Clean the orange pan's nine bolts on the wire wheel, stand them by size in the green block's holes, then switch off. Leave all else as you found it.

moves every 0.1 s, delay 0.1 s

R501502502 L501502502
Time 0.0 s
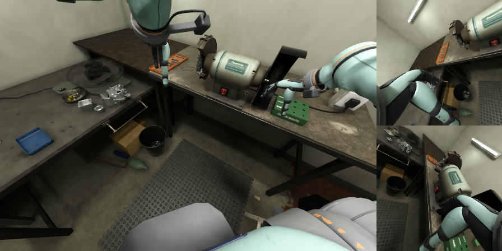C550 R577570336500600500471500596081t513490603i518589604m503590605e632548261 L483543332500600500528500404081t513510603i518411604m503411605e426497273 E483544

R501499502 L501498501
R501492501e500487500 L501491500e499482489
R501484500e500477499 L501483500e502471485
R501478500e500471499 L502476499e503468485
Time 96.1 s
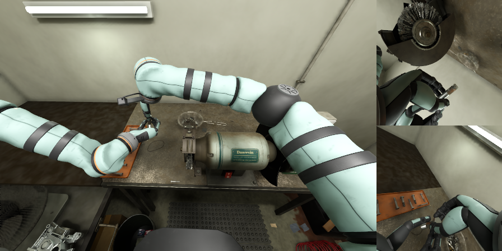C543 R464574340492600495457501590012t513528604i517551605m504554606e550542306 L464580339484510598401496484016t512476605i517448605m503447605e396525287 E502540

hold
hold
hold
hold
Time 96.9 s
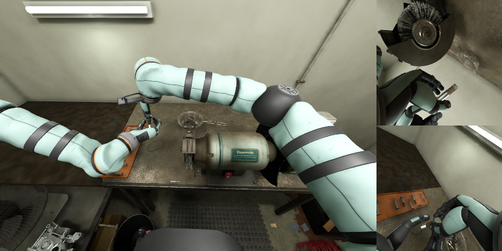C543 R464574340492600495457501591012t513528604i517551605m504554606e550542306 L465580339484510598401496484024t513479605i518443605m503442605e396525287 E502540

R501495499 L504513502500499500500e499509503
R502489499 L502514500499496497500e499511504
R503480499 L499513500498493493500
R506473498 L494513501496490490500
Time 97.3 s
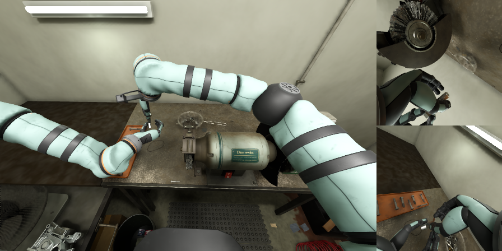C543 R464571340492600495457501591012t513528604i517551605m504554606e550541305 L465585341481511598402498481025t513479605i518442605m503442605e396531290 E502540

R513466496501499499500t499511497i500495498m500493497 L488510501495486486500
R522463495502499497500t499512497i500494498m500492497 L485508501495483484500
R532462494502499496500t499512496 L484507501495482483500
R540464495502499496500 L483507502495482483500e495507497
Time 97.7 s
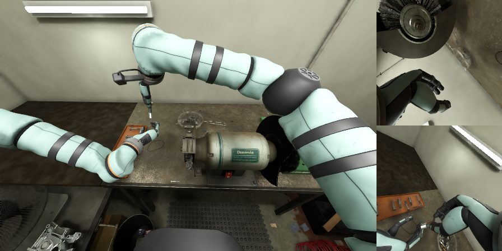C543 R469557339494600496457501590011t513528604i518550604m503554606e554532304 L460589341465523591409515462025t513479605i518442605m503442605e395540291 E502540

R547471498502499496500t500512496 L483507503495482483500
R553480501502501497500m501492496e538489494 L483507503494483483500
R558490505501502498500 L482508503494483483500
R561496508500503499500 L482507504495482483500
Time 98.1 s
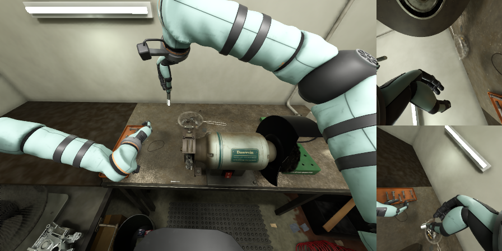C543 R489544338499600500456500590011t513528604i518550604m503554606e569526302 L451593343451542576429532437025t513479605i518442605m503442605e392545290 E502540

R562500509499504500500 L482507505495482483500
R562501509499504500500 L482508505494482483500
R562501510500503499500 L482508505494482483500e495494495
R562501509500503499500 L481509505494484483500
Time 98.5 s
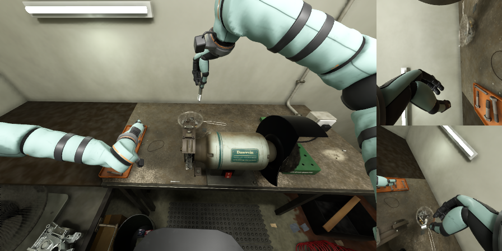C543 R515542342499600500461500592011t513528604i518550604m503554605e590528297 L442597344447562557459540418025t513479605i518442605m503442605e390549288 E502540

R563501509499504499500 L480510506492487483500
R562500509499504500500 L480512506490491483500
R562500508500503500500 L479515506489497482500
R552500506500502499500 L482514505490500484500
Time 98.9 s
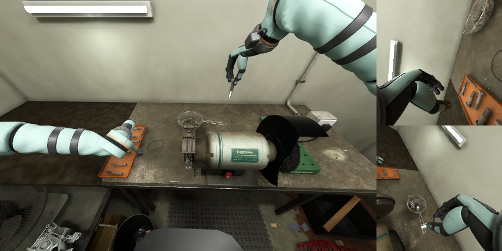C543 R541542347499600499465500594011t513528604i518550604m503554605e606532288 L434602347456581538487536408025t513479605i518442605m503442605e386547284 E502540

R528501502 L491507502495501491500
R508501500
hold
L501500499500500500500
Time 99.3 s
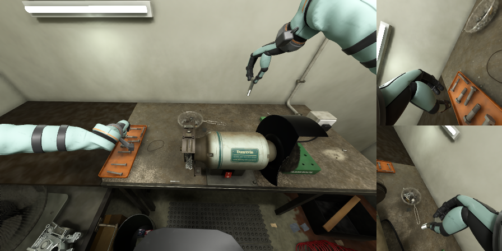C543 R555542349500600499467500594011t513528604i518550604m503554605e613534283 L429606348469590530491529405025t513479605i517442605m503442605e381545278 E502540

hold
hold
hold
hold
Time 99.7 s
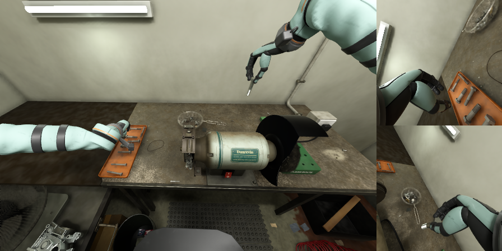C543 R555542349500600499467501594011t513528604i518550604m503554605e613533283 L429605348469590530491529405025t513479605i517442605m503442605e381545278 E502540

R501502499
hold
R500501499
hold
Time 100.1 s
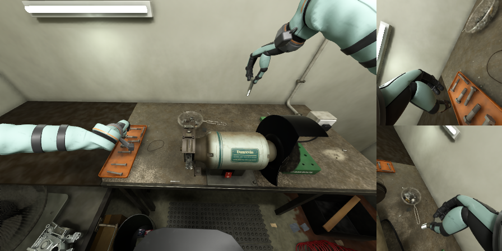C543 R555542349500600499467501594011t513528604i518550604m503554605e613534283 L429605348469590530491529405025t513479605i517442605m503442605e381545278 E502540

hold
hold
hold
R527501500 L490510502494502492500
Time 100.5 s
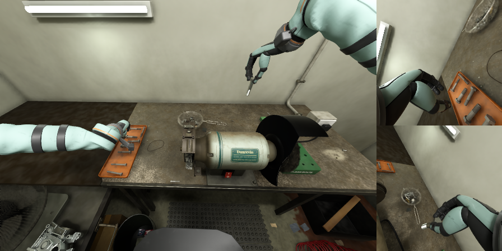C543 R555542349500600499467501594011t513528604i518550604m503554605e612533283 L429605348469590530491529405025t513479605i517442605m503442605e381545278 E502540

R553502502500498500500e518507483 L481518506488504483500
R562502501500497500500 L480519506488504481500
R563503500500496500500 L482519506490504483500
R562503500500496500500 L487519504493503488500
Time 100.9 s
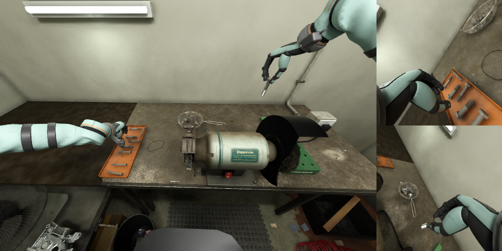C543 R573542350500600499465501594011t513528604i518550604m503554605e619537277 L423612350489598518492517402025t513479605i517442605m503442605e378543272 E502540

R562502500501496500500 L492517502495502492500
R562503499501496500500 L496513501
R560506498500496499500 L500508499
R555513497500496499500 L501505498500500500500
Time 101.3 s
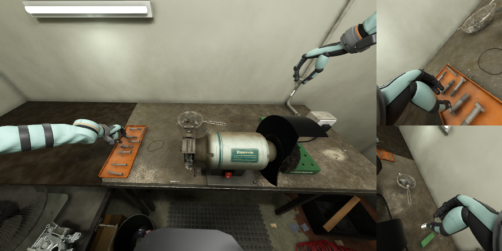C543 R600543350499600500459500591011t513528604i518550604m503554605e625540269 L419619351502599510490510401025t513479605i517442605m503442605e377545271 E502540

R549522496501496499500
R543535493501497498500
R537544491501498498500 L501500499
R533549490502498498500
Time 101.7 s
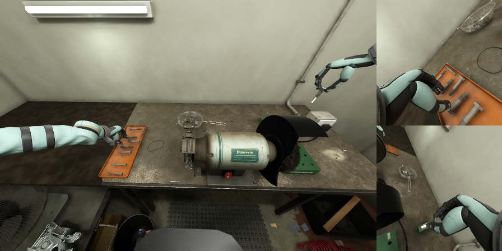C543 R622552349500600501453499588011t513528604i518550604m503554605e628544265 L419620351502599510490510401025t513479605i517442605m503442605e377545272 E502540

R530552490502498499500
R526554491501498499500
R522555493501499499500
R516554495t499512496i500496499
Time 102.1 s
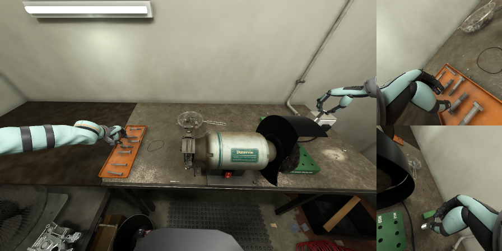C543 R635575345501600503451498587011t513528604i518550604m503554605e632553257 L419620351502599510490510401025t513479605i517442605m503442605e377545272 E502540

R511552496
R506546497
R503539498
R502531498
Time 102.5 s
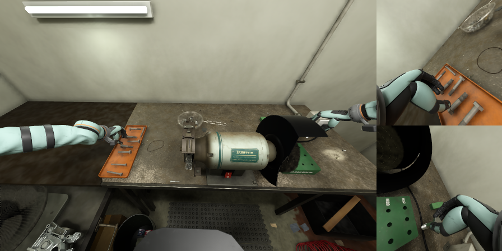C543 R640597344502600504450498587011t513528604i518550605m503554605e632563254 L419620351502599510490510401025t513479605i517442605m503442605e377545272 E502540

R501525498
R500517499
R500510499
R500505499
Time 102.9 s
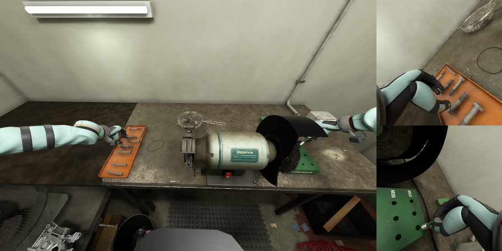C543 R641608344502600504451498587011t513528604i518550605m503554605e632568254 L419620351502599510490510401025t513479605i517442605m503442605e377545272 E502540

hold
hold
hold
hold
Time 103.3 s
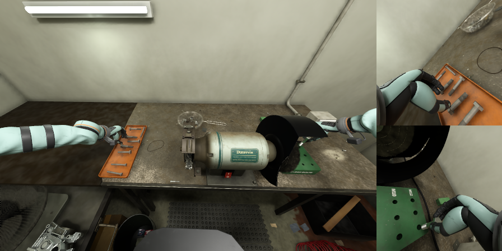C543 R641609344502600504451498587011t513528604i518550605m503554605e632569254 L419620351502599510490510401025t513479605i517442605m503442605e377545272 E502540

hold
hold
hold
hold
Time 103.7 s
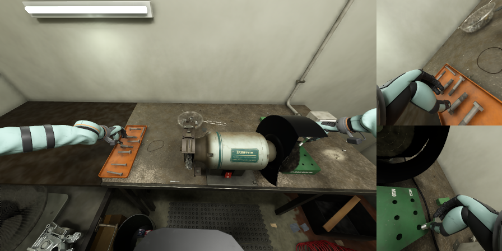C543 R641609344502600504451498587011t513528604i518550605m503554605e632569254 L419620351502599510490510401025t513479605i517442605m503442605e377545272 E502540

hold
hold
hold
hold
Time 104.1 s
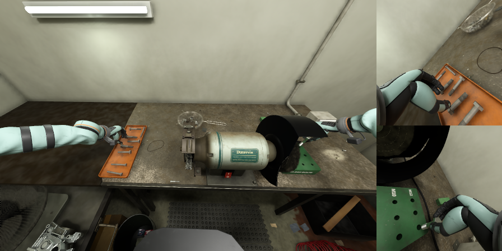C543 R641609344502600504451498587011t513528604i518550605m503554605e632569254 L419620351502599510490510401025t513479605i517442605m503442605e377545272 E502540

hold
hold
hold
hold
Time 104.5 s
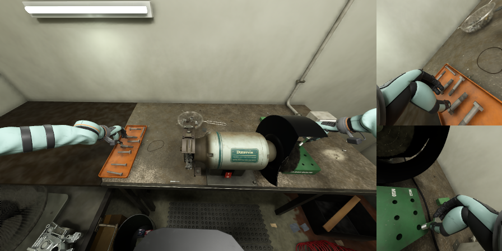C543 R641609344502600504451498587011t513528604i518550605m503554605e632569254 L419620351502599510490510401025t513479605i517442605m503442605e377545272 E502540

hold
hold
hold
hold
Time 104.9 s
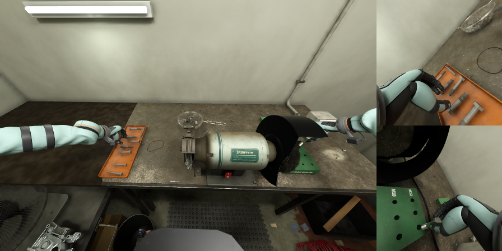C543 R641609344502600504451498587011t513528604i518550605m503554605e632569254 L419620351502599510490510401025t513479605i517442605m503442605e377545272 E502540

hold
hold
hold
hold
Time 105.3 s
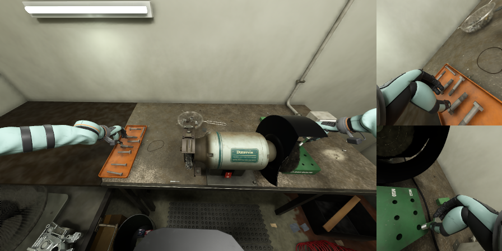C543 R641609344502600504451498587011t513528604i518550605m503554605e632569254 L419620351502599510490510401025t513479605i517442605m503442605e377545272 E502540

hold
hold
hold
hold
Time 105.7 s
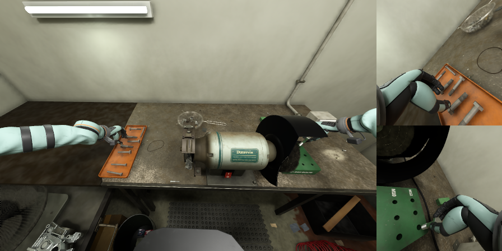C543 R641609344502600504451498587011t513528604i518550605m503554605e632569254 L419620351502599510490510401025t513479605i517442605m503442605e377545272 E502540

hold
hold
hold
hold
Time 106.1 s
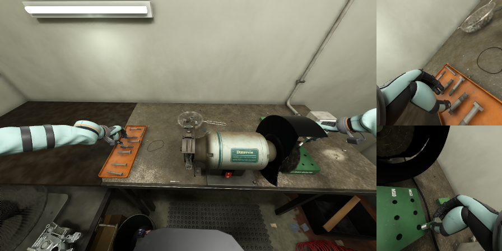C543 R641609344502600504451498587011t513528604i518550605m503554605e632569254 L419620351502599510490510401025t513479605i517442605m503442605e377545272 E502540

hold
hold
hold
hold
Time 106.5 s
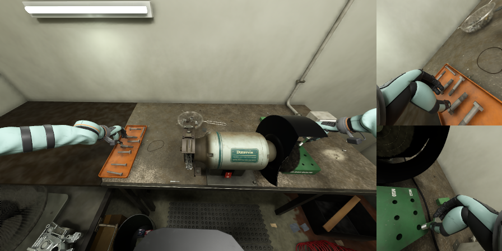C543 R641609344502600504451498587011t513528604i518550605m503554605e632569254 L419620351502599510490510401025t513479605i517442605m503442605e377545272 E502540

hold
hold
hold
hold
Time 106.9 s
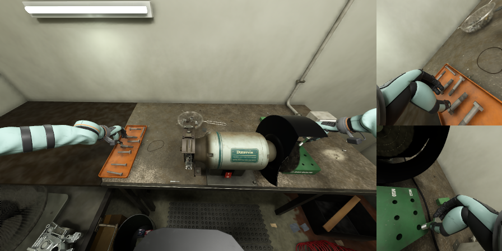C543 R641609344502600504451498587011t513528604i518550605m503554605e632569254 L419620351502599510490510401025t513479605i517442605m503442605e377545272 E502540

hold
hold
hold
hold
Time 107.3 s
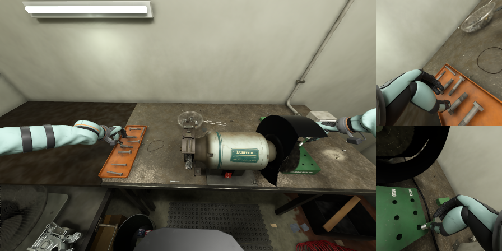C543 R641609344502600504451498587011t513528604i518550605m503554605e632569254 L419620351502599510490510401025t513479605i517442605m503442605e377545272 E502540

hold
hold
hold
hold
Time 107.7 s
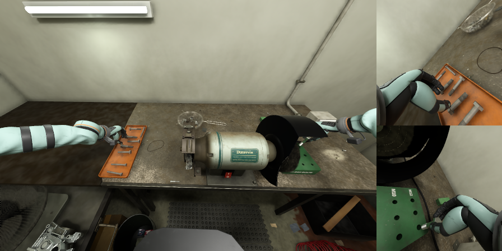C543 R641609344502600504451498587011t513528604i518550605m503554605e632569254 L419620351502599510490510401025t513479605i517442605m503442605e377545272 E502540

hold
hold
hold
hold
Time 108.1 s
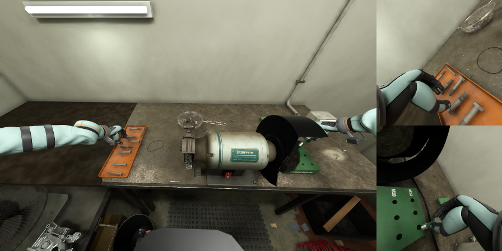C543 R641609344502600504451498587011t513528604i518550605m503554605e632569254 L419620351502599510490510401025t513479605i517442605m503442605e377545272 E502540

hold
hold
hold
hold
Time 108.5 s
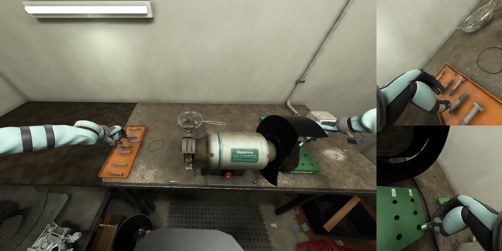C543 R641609344502600504451498587011t513528604i518550605m503554605e632569254 L419620351502599510490510401025t513479605i517442605m503442605e377545272 E502540

hold
hold
hold
hold
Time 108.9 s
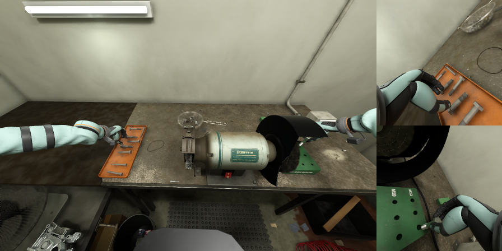C543 R641609344502600504451498587011t513528604i518550605m503554605e632569254 L419620351502599510490510401025t513479605i517442605m503442605e377545272 E502540

hold
hold
hold
hold
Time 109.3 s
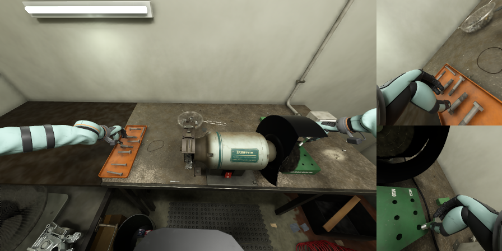C543 R641609344502600504451498587011t513528604i518550605m503554605e632569254 L419620351502599510490510401025t513479605i517442605m503442605e377545272 E502540

hold
hold
hold
hold
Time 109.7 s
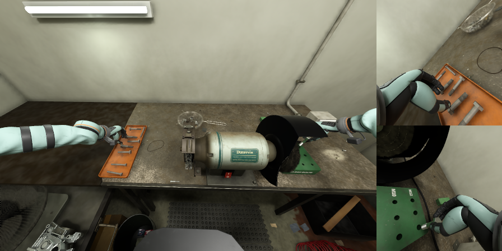C543 R641609344502600504451498587011t513528604i518550605m503554605e632569254 L419620351502599510490510401025t513479605i517442605m503442605e377545272 E502540

hold
hold
hold
hold
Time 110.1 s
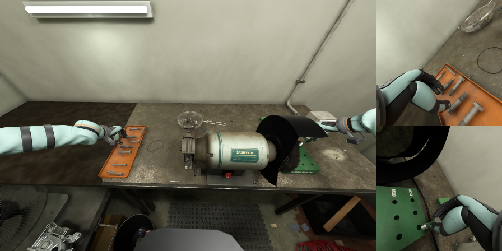C543 R641609344502600504451498587011t513528604i518550605m503554605e632569254 L419620351502599510490510401025t513479605i517442605m503442605e377545272 E502540

hold
hold
hold
hold
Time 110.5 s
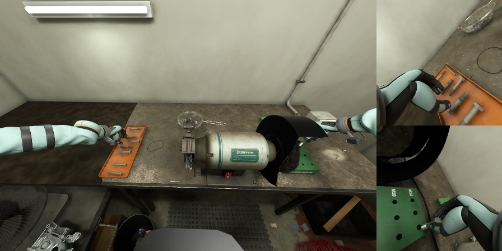C543 R641609344502600504451498587011t513528604i518550605m503554605e632569254 L419620351502599510490510401025t513479605i517442605m503442605e377545272 E502540

hold
hold
hold
hold
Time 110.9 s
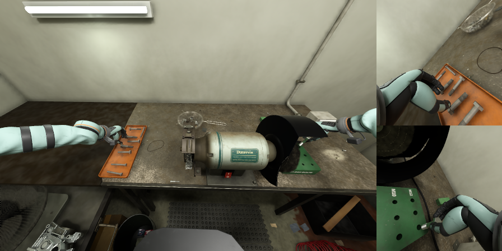C543 R641609344502600504451498587011t513528604i518550605m503554605e632569254 L419620351502599510490510401025t513479605i517442605m503442605e377545272 E502540

hold
hold
hold
hold
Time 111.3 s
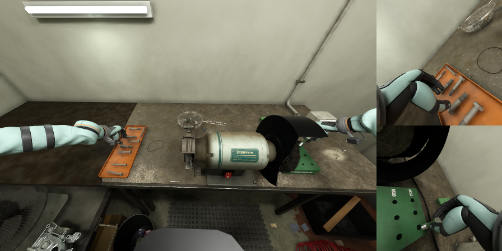C543 R641609344502600504451498587011t513528604i518550605m503554605e632569254 L419620351502599510490510401025t513479605i517442605m503442605e377545272 E502540

hold
hold
hold
hold
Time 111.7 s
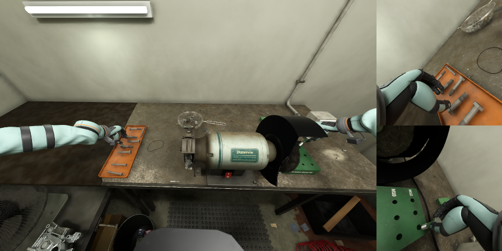C543 R641609344502600504451498587011t513528604i518550605m503554605e632569254 L419620351502599510490510401025t513479605i517442605m503442605e377545272 E502540

hold
hold
hold
hold
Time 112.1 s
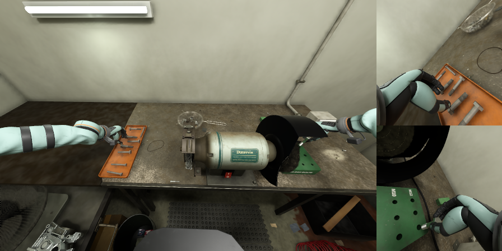C543 R641609344502600504451498587011t513528604i518550605m503554605e632569254 L419620351502599510490510401025t513479605i517442605m503442605e377545272 E502540

hold
hold
hold
hold
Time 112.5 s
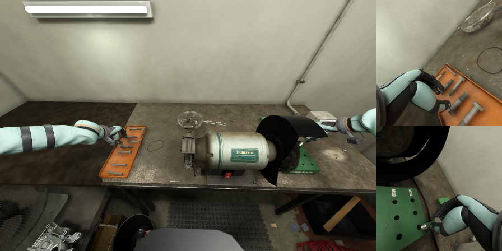C543 R641609344502600504451498587011t513528604i518550605m503554605e632569254 L419620351502599510490510401025t513479605i517442605m503442605e377545272 E502540

hold
hold
hold
hold
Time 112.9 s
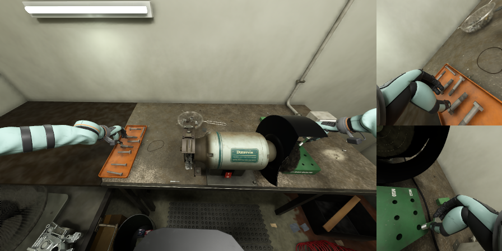C543 R641609344502600504451498587011t513528604i518550605m503554605e632569254 L419620351502599510490510401025t513479605i517442605m503442605e377545272 E502540

hold
hold
hold
hold
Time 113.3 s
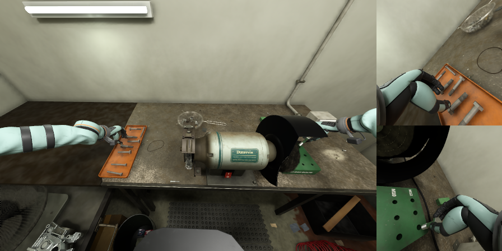C543 R641609344502600504451498587011t513528604i518550605m503554605e632569254 L419620351502599510490510401025t513479605i517442605m503442605e377545272 E502540

hold
hold
hold
hold
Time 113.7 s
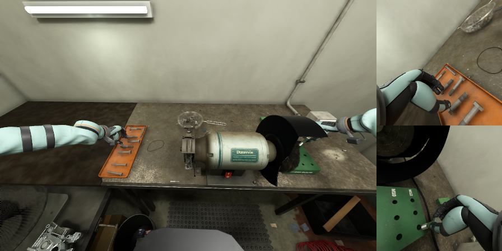C543 R641609344502600504451498587011t513528604i518550605m503554605e632569254 L419620351502599510490510401025t513479605i517442605m503442605e377545272 E502540

hold
hold
hold
hold
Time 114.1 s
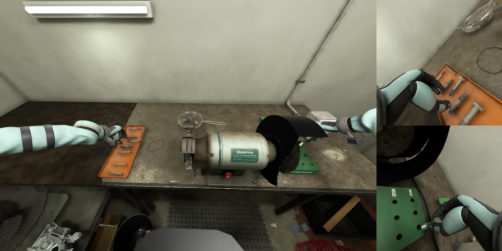C543 R641609344502600504451498587011t513528604i518550605m503554605e632569254 L419620351502599510490510401025t513479605i517442605m503442605e377545272 E502540

hold
hold
hold
hold
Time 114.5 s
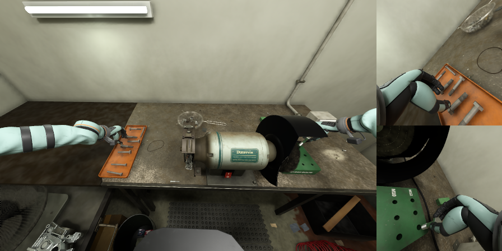C543 R641609344502600504451498587011t513528604i518550605m503554605e632569254 L419620351502599510490510401025t513479605i517442605m503442605e377545272 E502540

hold
hold
hold
hold
